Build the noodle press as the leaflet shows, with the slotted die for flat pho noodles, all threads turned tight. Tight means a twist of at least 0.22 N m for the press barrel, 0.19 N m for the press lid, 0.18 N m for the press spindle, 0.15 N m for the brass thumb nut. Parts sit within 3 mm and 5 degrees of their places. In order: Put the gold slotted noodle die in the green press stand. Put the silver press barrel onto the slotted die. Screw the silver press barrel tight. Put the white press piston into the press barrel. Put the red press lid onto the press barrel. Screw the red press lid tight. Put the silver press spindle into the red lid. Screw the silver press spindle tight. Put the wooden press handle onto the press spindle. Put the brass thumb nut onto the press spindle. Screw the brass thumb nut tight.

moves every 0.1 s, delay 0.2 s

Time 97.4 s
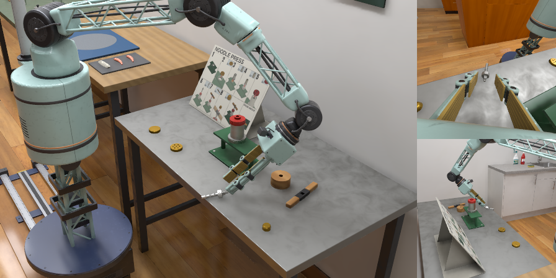C530 R521744593429570493490500599055e501605634

hold
R496505499
R491509498500501499500
R486515497
R484516497500501499500
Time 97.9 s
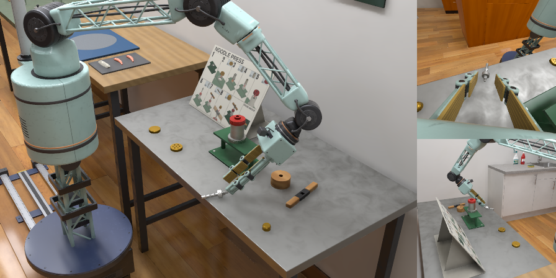C530 R521744593430571492490500599055e501604634

R487515497500501499500
R490509498
R496504499
R499501500500500499500
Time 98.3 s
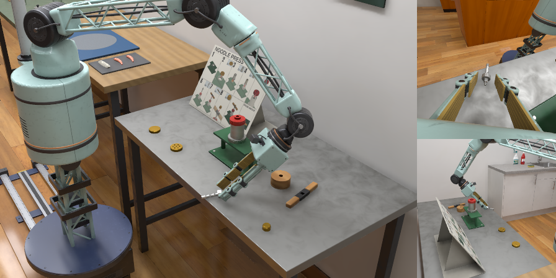C530 R515751592430571494491500600055e500605631

R500500500
R499500500500500500460
R500501500500500500460
R500501499500500500460
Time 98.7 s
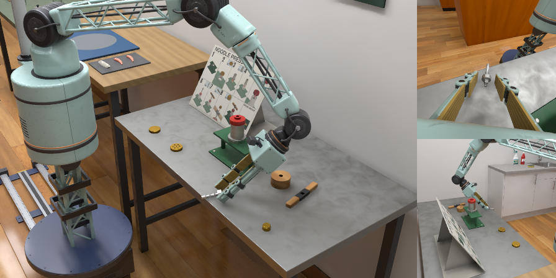C530 R514751591431572494491500600055e499604631

R500500499500500500464
R500500500
hold
hold
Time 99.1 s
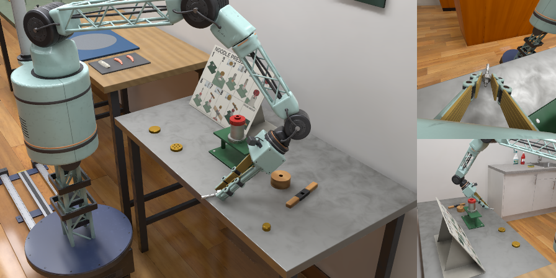C530 R514752591431572494491500600029e499605630

hold
R500492500
R500483501500500499500
R501474506500501496500
R502472512500502492500
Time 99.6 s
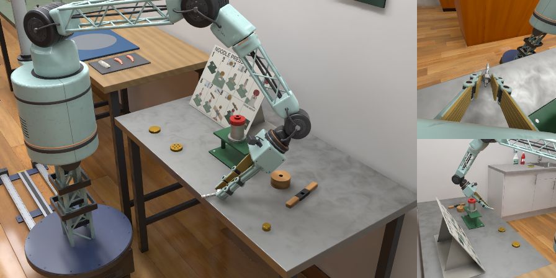C530 R514750591431572494491500600028e499604631

R504471519500503488500
R505472524500505484500
R505472528500506482500
R505471529500507480500
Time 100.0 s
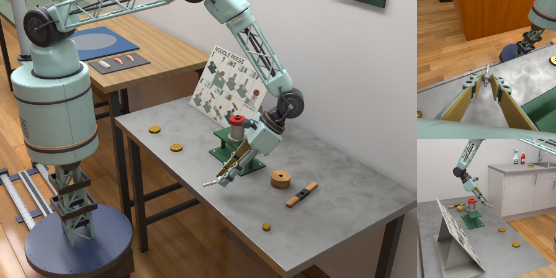C530 R515739597441580494494503600028e495586634

R506470530500508479500
R506468531500509479500
R506468532500509479500
R506467534499510479500
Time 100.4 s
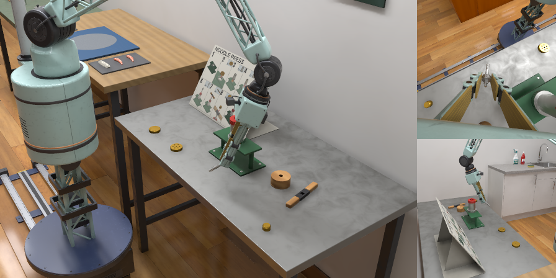C530 R517728609466594496504506600028e483557640

R507466535499510478500
R507463537499511477500
R507461539499511476500
R507461539498509476500
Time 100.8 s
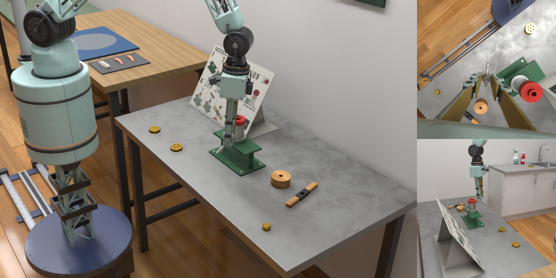C530 R519714623496600495519506598028e468532650

R507465536497503478500
R506468532496499481500
R506469531496497482500
R508468535496498481500
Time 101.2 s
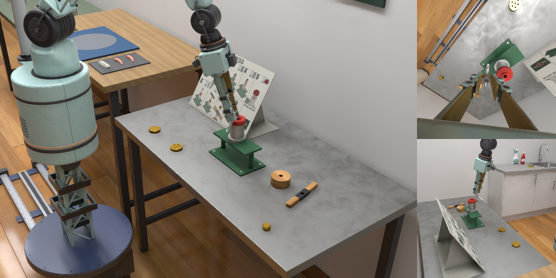C530 R522699639529595490528502596028e452513663

R507475533497498482500
R504490522498498487500
R503503512500498493500
R503507505
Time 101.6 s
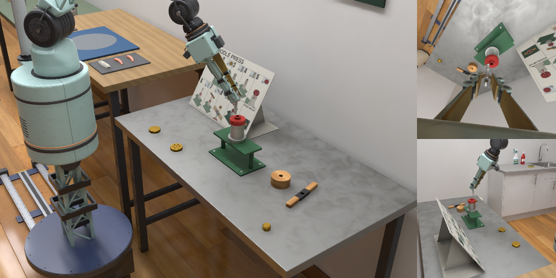C530 R524688651552584484527502596028e444505673

R501504502
hold
R500501500
hold
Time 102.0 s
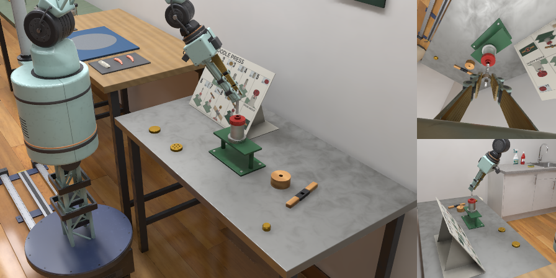C530 R525690653555582485525500597028e447507674

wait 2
R500500500500499499500
R500502499500498499500
R500504499500496499500
R500505499499495500500
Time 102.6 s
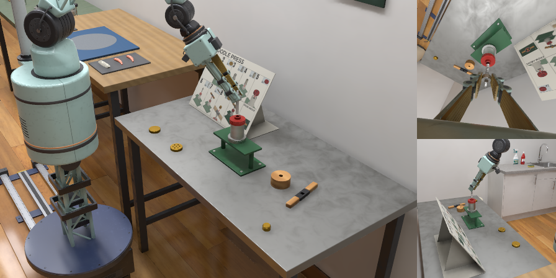C530 R525690653556582486525500597028e447507673

R500504499499496500500
R500504499
R500505500
R500506500
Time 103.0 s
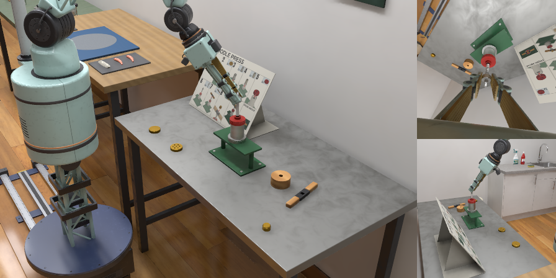C530 R525692653557581488520501598028e449509671

R500505500
R500500500
hold
hold
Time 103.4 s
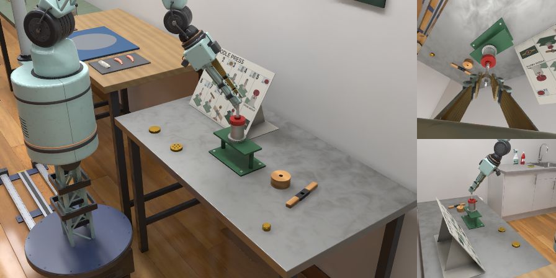C530 R525693653558581488519501598029e450510670

hold
hold
hold
R500500499500500500525
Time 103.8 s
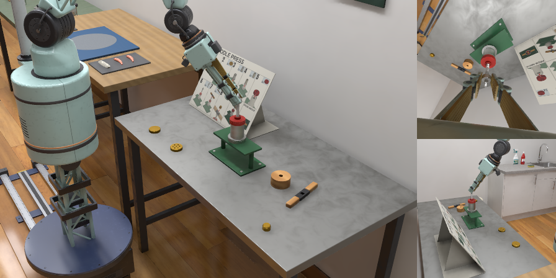C530 R525693653557581488519501598028e450509670

hold
hold
hold
hold
hold
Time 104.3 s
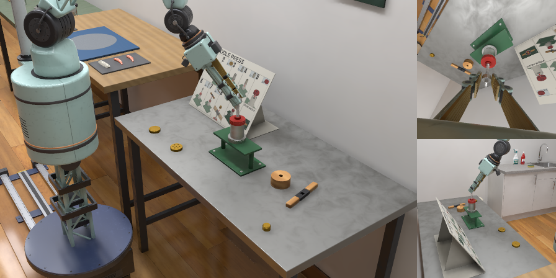C530 R525693652557581488519501598039e450509670

R500500500499498501500
R500499500497494503500
R501497500493489507500
R502495500490484511500
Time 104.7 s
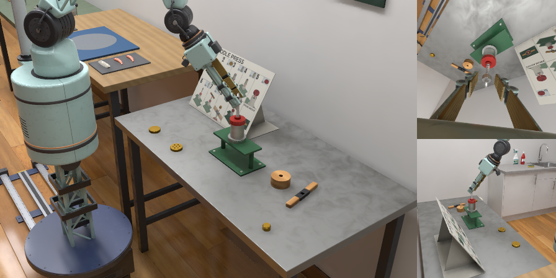C530 R525693652557581488518501598054e450509670

R503494501490481514500
R503494500493481517500
R503495498495484518500
R502496497497489514500
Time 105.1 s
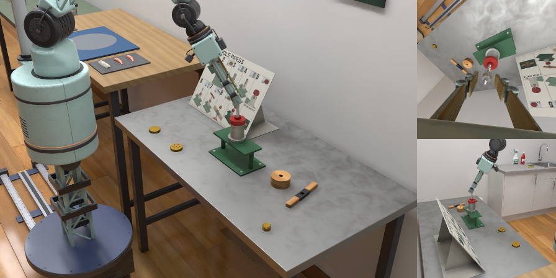C530 R525692653550586489500513599054e446507672

R501498500499493510500
R501498500501494507500
R502499500500494507500
R501499500500494507500
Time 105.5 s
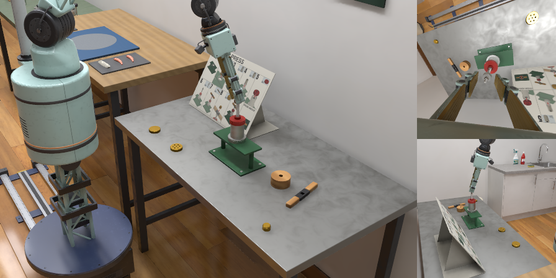C530 R526690652531595491476517596054e446506674

R501499500499493508500
R501499499500485511500
R503499500500476514500
R503500500501473515500
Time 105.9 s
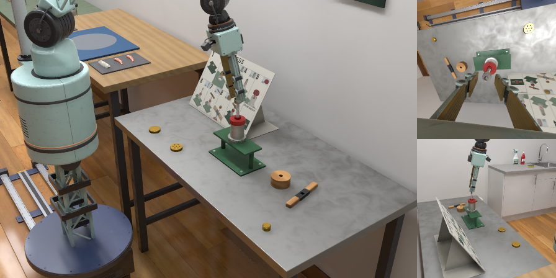C530 R527689652521598494465513593054e447507674

R502502500502475514500
R502507500502483509500
R502511499501493503460
R500511500
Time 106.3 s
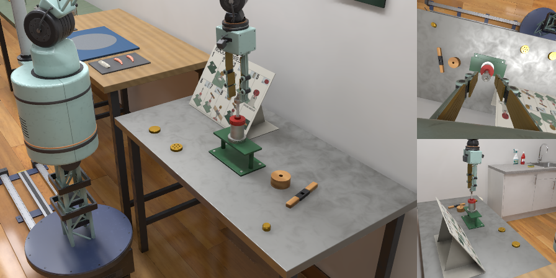C530 R527689652503600499434502575054e454512672

hold
R500502500500500499500
hold
R500500500
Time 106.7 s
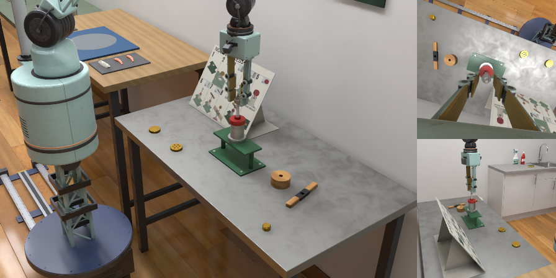C530 R528693652499600500429499571038e458515671

hold
hold
R500500500500517500500
R500500500500534500500
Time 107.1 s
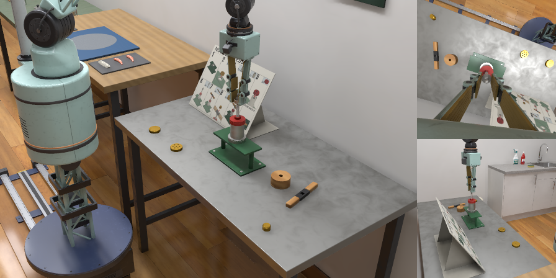C530 R528693652500600500429500570029e457515671

R500500500500542500500
R500500500500542500500
R500500500500542500500
R500500500500542500500
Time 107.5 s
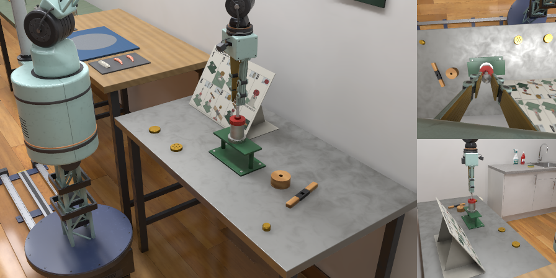C530 R528693652500600500468500595029e457515671

R500500500500542500500
R500500500500542500500
R500500500500542500500
R500500500500542500500
